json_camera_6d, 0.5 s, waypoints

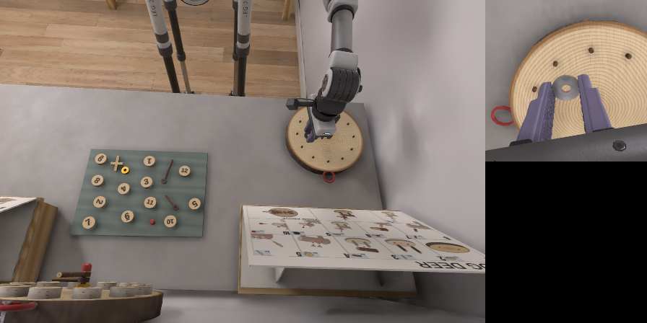R 197 -81 784, -6 38 92, -9 -92 37, 25. Base. Camera 1558, 5 -38 -92
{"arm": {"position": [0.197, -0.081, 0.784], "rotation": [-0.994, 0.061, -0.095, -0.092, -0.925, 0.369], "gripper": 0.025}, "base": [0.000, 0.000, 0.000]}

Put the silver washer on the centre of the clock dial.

{"arm": {"position": [0.264, -0.106, 0.803], "rotation": [-0.994, 0.064, -0.091, -0.093, -0.925, 0.369], "gripper": 0.015}, "base": [0.000, 0.000, 0.000]}
